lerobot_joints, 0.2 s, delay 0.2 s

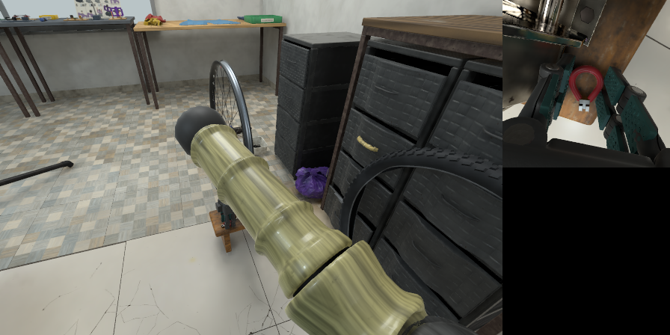R joints 101 -2 -21 76 43 -32 57, 827 -372 172, 2 0 -100, -99 11 -2, 37. Torso joints 175. Base. Head -33 36. Camera 123 -48 1040, 68 -44 -59, -54 -84 0
{"j1.pos": 101.3, "j2.pos": -2.2, "j3.pos": -21.0, "j4.pos": 76.3, "j5.pos": 42.7, "j6.pos": -32.2, "j7.pos": 56.8, "grip.pos": 33, "t1.pos": 175.4, "forward.pos": 0.0, "left.pos": 0.0, "turn_left.pos": 0.0, "pan.pos": -32.9, "tilt.pos": 35.9}

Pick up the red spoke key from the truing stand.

{"j1.pos": 102.5, "j2.pos": -1.5, "j3.pos": -18.3, "j4.pos": 77.7, "j5.pos": 38.3, "j6.pos": -30.5, "j7.pos": 46.5, "grip.pos": 28, "t1.pos": 175.3, "forward.pos": 0.0, "left.pos": 0.0, "turn_left.pos": 0.0, "pan.pos": -32.8, "tilt.pos": 35.9}
